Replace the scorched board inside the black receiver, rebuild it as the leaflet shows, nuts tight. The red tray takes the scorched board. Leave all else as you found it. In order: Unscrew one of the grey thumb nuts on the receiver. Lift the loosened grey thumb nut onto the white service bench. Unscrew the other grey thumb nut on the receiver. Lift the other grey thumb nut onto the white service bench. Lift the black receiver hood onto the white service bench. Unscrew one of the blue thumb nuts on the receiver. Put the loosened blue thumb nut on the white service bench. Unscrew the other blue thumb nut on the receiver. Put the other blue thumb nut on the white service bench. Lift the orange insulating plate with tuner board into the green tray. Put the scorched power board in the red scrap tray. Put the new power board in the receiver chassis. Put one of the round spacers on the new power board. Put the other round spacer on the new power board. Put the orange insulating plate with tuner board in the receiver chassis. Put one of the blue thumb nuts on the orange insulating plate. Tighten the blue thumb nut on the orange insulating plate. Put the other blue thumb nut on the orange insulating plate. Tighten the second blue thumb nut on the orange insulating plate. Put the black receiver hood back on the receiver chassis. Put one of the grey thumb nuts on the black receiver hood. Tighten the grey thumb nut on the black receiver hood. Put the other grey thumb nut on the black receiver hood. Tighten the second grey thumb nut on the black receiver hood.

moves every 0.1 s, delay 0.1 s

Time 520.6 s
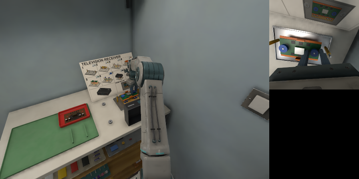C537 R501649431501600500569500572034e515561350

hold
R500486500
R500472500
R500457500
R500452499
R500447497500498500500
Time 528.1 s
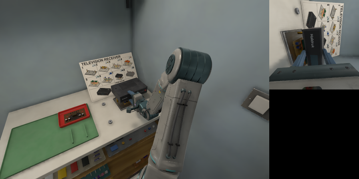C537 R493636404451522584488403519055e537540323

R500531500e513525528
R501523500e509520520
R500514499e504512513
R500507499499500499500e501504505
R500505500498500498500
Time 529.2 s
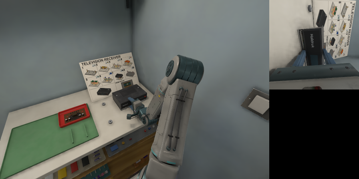C537 R493649404451525584486403521055e541550335

R498496503494499497508
R497497504493499496507
R497498503493499495500
R498497503493499495506
R498498503493500496500
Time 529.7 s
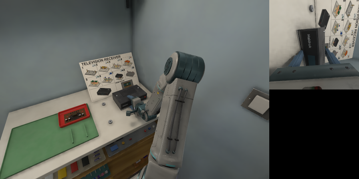C537 R493648405452536580481407531072e537545330

R499499503493500496500
R499500503493500495500
R499501502494500495500
R500501501495500496500
R501501499496500497503
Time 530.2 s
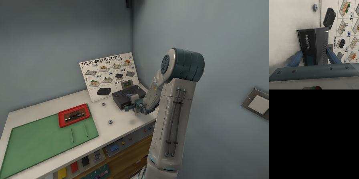C537 R492648407455550574473414543078e533541326

R502501497496500498500
R503500495495500497500
R504496493493500496500
R505491492492500495500
R504492494494500496500
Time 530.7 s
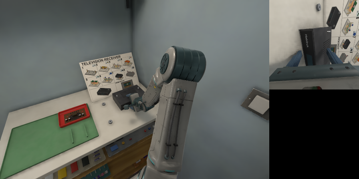C537 R493648405458559569469419550081e532538322

R502497498
hold
hold
hold
R500490500e503496491
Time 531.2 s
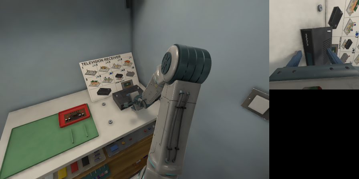C537 R494646404460564566466423554081e532536318

R499480500501499500500e505493484
R498477499502496502500e512495484
R496483497501493503500e520499490
R496487497501491504500e525503493
R495487496501490505500e525504495
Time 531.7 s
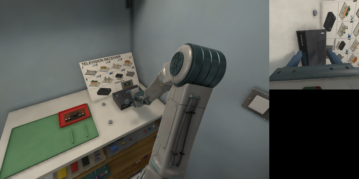C537 R492638403455562564465422551081e536535312

R493489494500490505500e523506496
R491491493499490504500e520505497
R490493491498490503500
R488494489498488503460
R484496485496485504460
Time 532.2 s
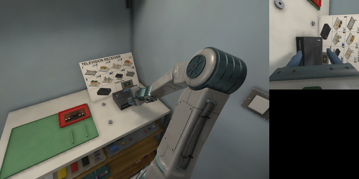C537 R488634399440559554462420546081e546536310

R481499480493482503465
R479501476490480501500
R478501475488479498500
R479502475487480494500
R481503476487482491500
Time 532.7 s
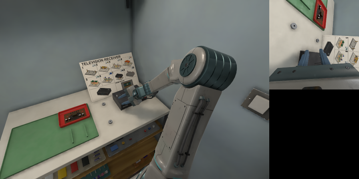C537 R480633390427562528452424543034e543536313

R482503476488484487500
R484503477488486484500
R484502478490488481500
R485503478493490480500
R486503479496492478500
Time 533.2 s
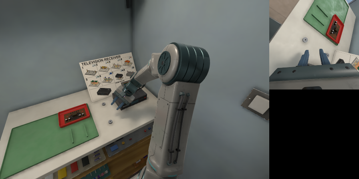C537 R470634378443582493423450540034e529534315

R486503480498493477500
R486506483501495476500
R488511485505497475500
R493518489509498476500
R497522494511499478500
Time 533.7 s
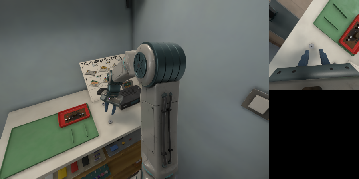C537 R464638369481598490406486532034e514532312

R500525499508499485500
R501524501505500492500
R502517501
hold
hold
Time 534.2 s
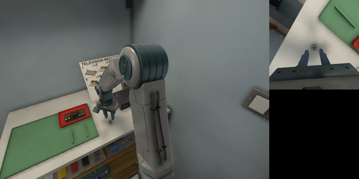C537 R464648368500600500405500531034e506534314

R500500500
hold
R500507499
R500519499
R499526499500500499500
R499524500e496509516
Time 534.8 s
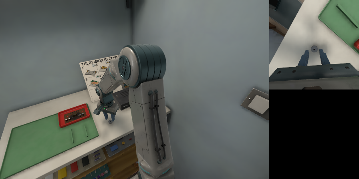C537 R464653368500600500405500531034e505535316

R499515500
R501507500
hold
hold
hold
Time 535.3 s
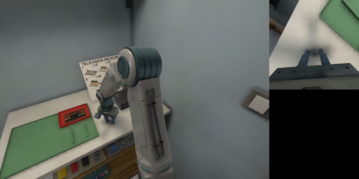C537 R464658368501600500405501531034e504537321

R500500500500500500487
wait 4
R500500500500500500494
hold
hold
R500486500
R500470500
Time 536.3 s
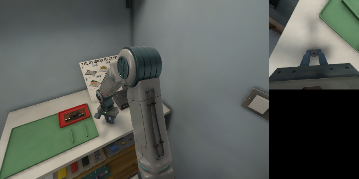C537 R464659368501600500405501531025e504537321

R500453500
R501448502500496500500
R501453509500480500500
R502464517499461500500
R503480524499448500500
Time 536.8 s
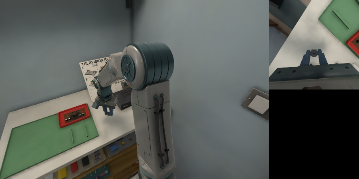C537 R464638369500600501402500521025e508531310

R504492527500443500500
R504499528500441500500e512511526
R504500528500440499500e514513528
R504501528500440499500
R503500527500440500500
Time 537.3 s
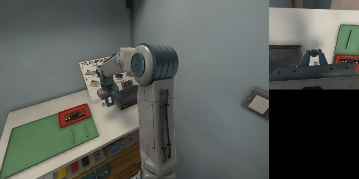C537 R466633382500600499427500432025e513536319

R503500526500440500500
R504500527500441500500
R504500527500441500500
R503500527500440500500e516522527
R503501527500440500500e516524527
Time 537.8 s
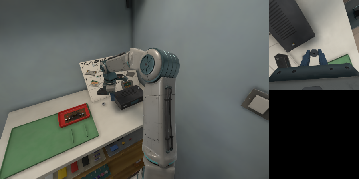C537 R467633394501600499510499401025e520544332

R504501527500440500500e515525526
R504500527500441500500e512525524
R503500526500441500500e510526523
R503505525500444500500
R503508522500450500500
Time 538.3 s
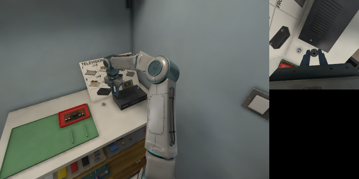C537 R469633408501600499594499467025e526556345

R502507514500468500500
R500502506
hold
hold
hold
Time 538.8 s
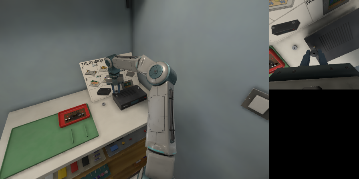C537 R470635415501600499599499514025e527563351

R499508500500497500500
R499514501500494500500
R499516501500494500500
R500511501
R500507500
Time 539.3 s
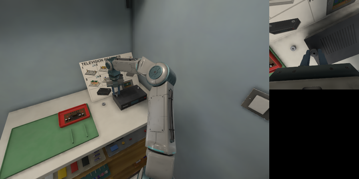C537 R470640415501600499598499520025e527565352

R500506500
hold
hold
hold
R500501500
R500503500
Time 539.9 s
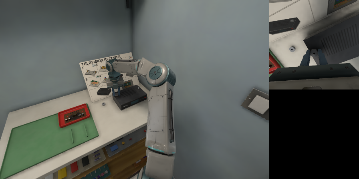C537 R470642415501600500598499520025e527566352

R500504500
R500504500500504500500
R499502500501524500500
R499503500501546500500
R499503500500559500500e490490494
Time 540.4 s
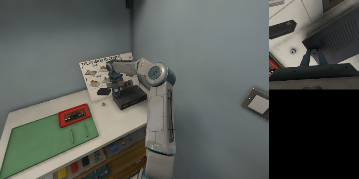C537 R470643415501600500600499500025e527565352

R499503500500563500500
R499502500500563501500
R499502500500563500500
R499502500500563500500
R499502500501563500500e487492493
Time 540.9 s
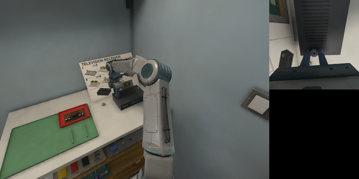C537 R470643415501600499549499413025e520560349

R499502500501563500500
R499502500501563501500
R499502500501564501500
R499502501501564500500
R499502501500563500500
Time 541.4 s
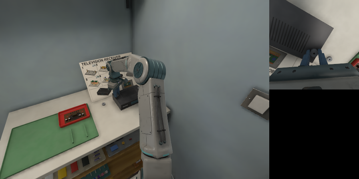C537 R470643415500600500446500416025e514555345

R499502501500563500500
R499502501500563500500e487496495
R499502501501563500500
R499502501501563500500
R499502501501563500500
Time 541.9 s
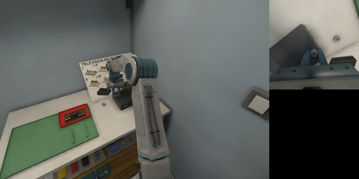C537 R470643415501600500400501507025e506553342

R499502501500563500500
R499502501501563501500
R499502501501564500500
R500502501501564500500e487500495
R500502501500563500500
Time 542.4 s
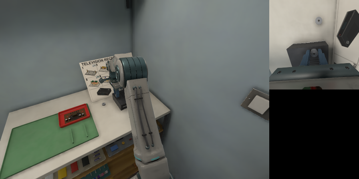C537 R470643415500600500449501586025e498552339

R500501501500563501500
R500501501501563500500
R500501500501559500500
R500501500501539500500
hold
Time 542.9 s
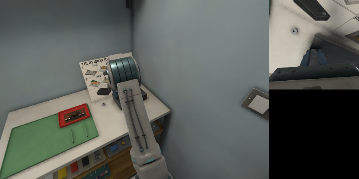C537 R470643415500600500557500582025e491552336

R500501500500503500500
hold
hold
R500501500500476500510
R500501500500452500509
R501501500500438500500
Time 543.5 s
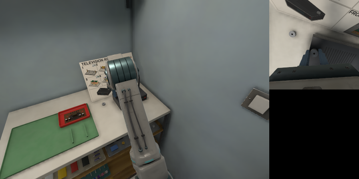C537 R470643415500600500555500584035e491552336

R500500500500438500500e518500506
R500500500500438499500
R500499501500438500500
R500500500500437500500
R500500500500438500500
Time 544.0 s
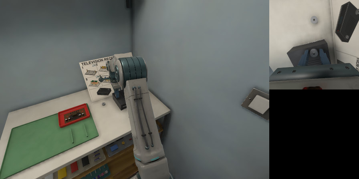C537 R470643415500600500453500588034e498552339

R500500500500438499500
R500500500500438499500e517503508
R500500500499437500500
R501500500499438500500
R500500500500438500500
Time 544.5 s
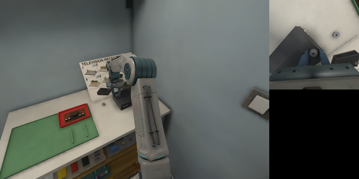C537 R470643415500600500400500501034e506553342

R500500500500438500500
R500500500500438500500
R500500500500438499500
R500500499500437499500e516508507
R500500500500437499500
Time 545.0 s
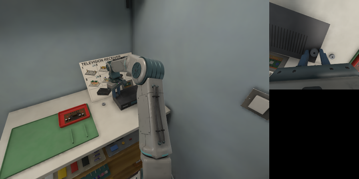C537 R470643415501600500451500413034e513555345

R501500500499438500500
R500500500499438500500
R500500500500438500500
R500500500500438500500
R500500500500438500500e516512508
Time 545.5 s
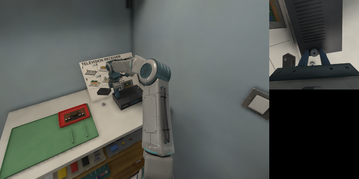C537 R470643415501600500545499411034e520560348

R500500500500438500500
R501501500500438500500
R500500500500441500500
R499500500500461500500
R500500500500488500487
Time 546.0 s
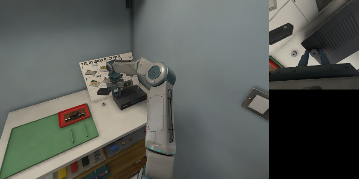C537 R470643415501600500600499496034e527565352

R500500499500521500500
R499500499500546500500e492492496
R499500499500560500500
R499500499500563500495
R499500499500563500500
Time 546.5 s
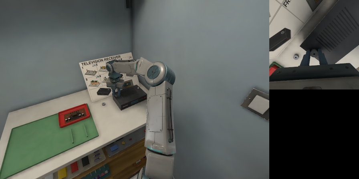C537 R470643415501600500595499470025e525564351

R499500499500563501500
R499500500500563500500
R499500500500563500500e487492494
R498500500501563500500
R498500500501563501500
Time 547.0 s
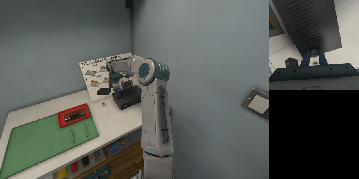C537 R470643415501600499519499402025e518558347

R498500501501563500500
R498500501501562500500
R498499501501562500500
R498499501501563501500e487495494
R499499501501563501500
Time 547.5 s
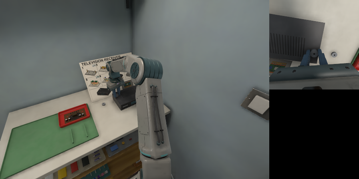C537 R470644415501600499422500437024e510554344

R499499502501563501500
R499499502501562500500
R499499502501562500500
R499499502501563500500
R499499501501563500500e487498494
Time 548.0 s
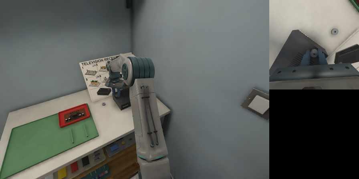C537 R470643415501600499408501538024e503552341

R500499501501563500500
R500499501501562500500
R500499501501562500500
R500499501501562500500
R500499501501563500500
